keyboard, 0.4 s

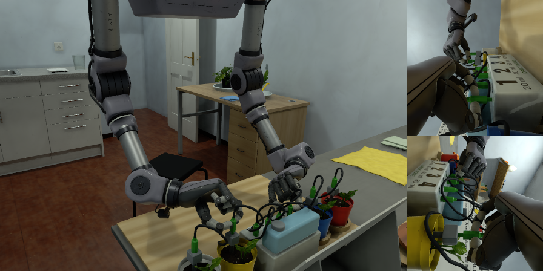R 77 390 551, 66 41 -63, 75 -36 55, 2, tips 14 33 108, 22 54 109, 5 45 63, -12 43 56, -28 40 51. L 230 433 669, 12 48 -87, 89 33 31, 2, tips 14 -33 108, 22 -55 110, 5 -45 63, -12 -43 56, -28 -40 51. Base. Camera 541, 0 32 95, 100 -1 0

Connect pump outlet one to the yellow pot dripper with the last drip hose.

R> a1 f5 x2 L> f5 x2 thumb 1 -5 -2 index -1 5 -4
